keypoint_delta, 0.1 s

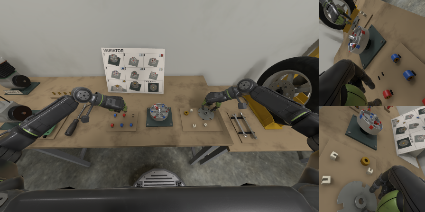R 295 520 388, 0 100 0, -95 -1 31, 19, tips 15 23 124, 15 71 125, 6 43 74, -10 40 66, -21 39 60. L -222 511 367, 1 95 32, -100 1 -1, 10, tips 15 -29 124, 15 -66 125, 7 -43 74, -10 -41 66, -21 -39 60. Base. Head -1 51. Camera 1353, 0 78 62, 100 0 0

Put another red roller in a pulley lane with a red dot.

R500500500496500501504500499t500500500i500499500m500500500r500499499l500500500 L500509500496500500505500500t500504500i500497500m500500500r500500500l500500500 B500500500
